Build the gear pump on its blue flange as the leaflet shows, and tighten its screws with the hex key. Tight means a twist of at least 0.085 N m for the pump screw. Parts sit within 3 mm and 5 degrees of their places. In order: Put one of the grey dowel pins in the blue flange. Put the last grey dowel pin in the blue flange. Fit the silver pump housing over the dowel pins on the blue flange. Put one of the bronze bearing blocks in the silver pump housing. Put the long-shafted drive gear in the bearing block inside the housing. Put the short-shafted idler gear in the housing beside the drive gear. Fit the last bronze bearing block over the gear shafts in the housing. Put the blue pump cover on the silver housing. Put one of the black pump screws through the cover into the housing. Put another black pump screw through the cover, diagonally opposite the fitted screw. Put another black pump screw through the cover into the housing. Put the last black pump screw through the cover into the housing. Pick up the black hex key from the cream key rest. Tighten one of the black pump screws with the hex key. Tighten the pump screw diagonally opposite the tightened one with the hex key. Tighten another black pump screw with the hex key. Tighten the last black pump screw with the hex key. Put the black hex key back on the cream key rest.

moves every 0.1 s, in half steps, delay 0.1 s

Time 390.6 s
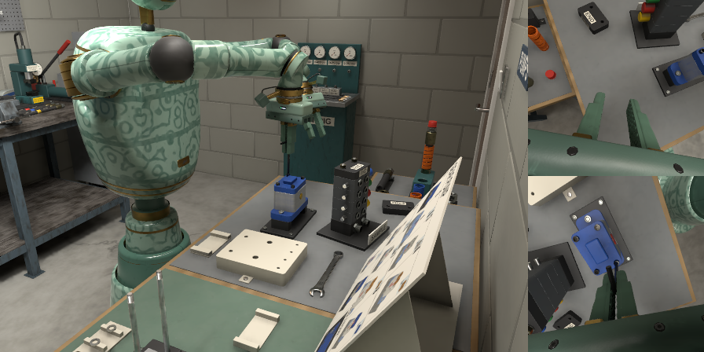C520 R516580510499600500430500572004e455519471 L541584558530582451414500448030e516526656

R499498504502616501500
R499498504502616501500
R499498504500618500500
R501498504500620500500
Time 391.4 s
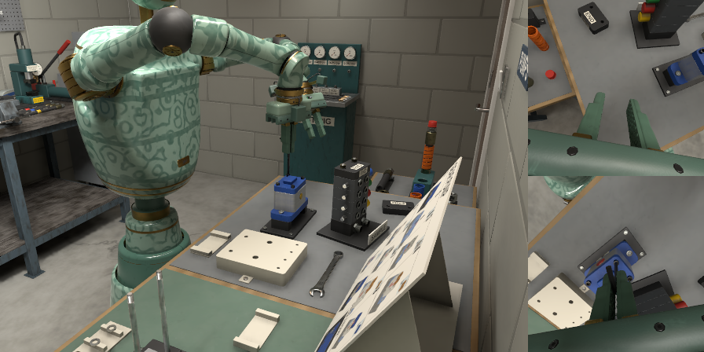C520 R516580511499600501584500554004e455506477 L541584558530582451414500448030e516526656

R499490502501512498500
R499486502502482501500
R498488499500462500500
R497492497500432500500
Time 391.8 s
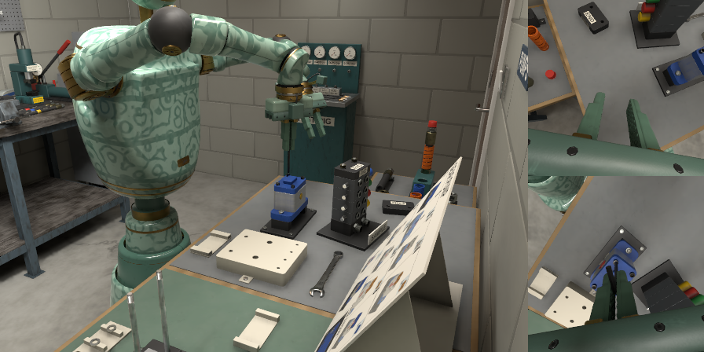C520 R516578511500600501588499548004e454506477 L541584558530582451414500448030e516526656

R497498497500404500500
R497500497500390500500
R497500497498386499500
R499498497498388499500
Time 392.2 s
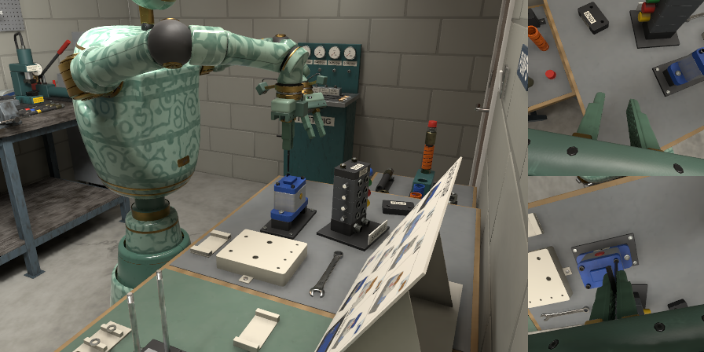C520 R515578510499600501533499594004e454512473 L541584558530582451414500448030e516526656

R499498496500388500500
R499498496500388500500
R499500496499386497500
R499500497499388497500
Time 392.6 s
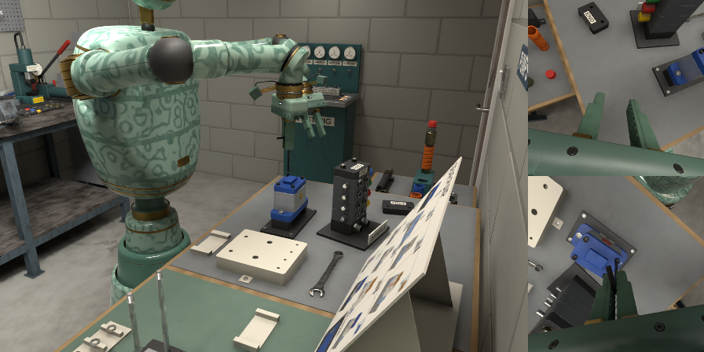C520 R515578509499600500450500587004e455520471 L541584558530582451414500448030e516526656

R499500497500390500500
R501498498500388500500
R501498498498388499500
R501500498498386499500
